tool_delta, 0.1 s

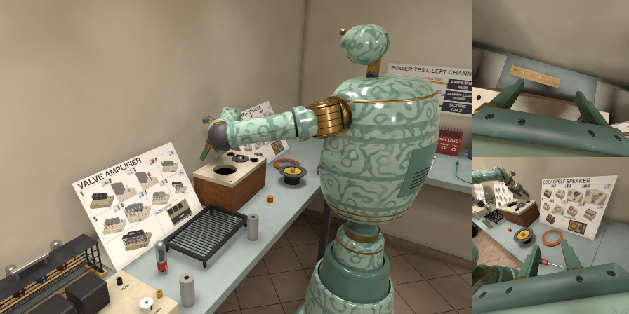R 526 469 1633, -89 43 -13, -15 -2 99, 40. L -110 567 1349, -44 86 27, 51 -1 86, 100. Base. Camera 735, 0 40 92, 100 0 0

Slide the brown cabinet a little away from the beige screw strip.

R500500500 L490499516500500500500 B500500500
